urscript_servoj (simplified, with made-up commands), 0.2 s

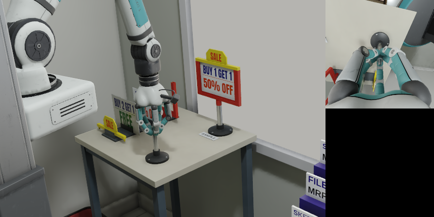R joints 1 37 126 0 17 -124, 458 -4 99, 0 0 -100, -55 83 0, 9, tips 0 -12 145, 12 -5 147, 8 10 146, -7 11 146, -12 -3 146. Torso joints 682. Base. Camera -573 -978 707, 69 63 -36, 64 -76 -9
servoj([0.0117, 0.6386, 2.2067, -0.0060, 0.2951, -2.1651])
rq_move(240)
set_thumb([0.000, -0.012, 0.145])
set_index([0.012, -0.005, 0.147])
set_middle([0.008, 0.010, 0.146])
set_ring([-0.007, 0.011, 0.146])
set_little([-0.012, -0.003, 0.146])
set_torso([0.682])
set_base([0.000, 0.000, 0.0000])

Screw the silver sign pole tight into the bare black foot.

servoj([0.0131, 0.6365, 2.2115, 0.0058, 0.2831, -1.7046])
rq_move(255)
set_thumb([0.000, 0.000, 0.138])
set_index([-0.008, 0.004, 0.132])
set_middle([-0.005, -0.005, 0.133])
set_ring([0.004, -0.007, 0.132])
set_little([0.007, 0.002, 0.133])
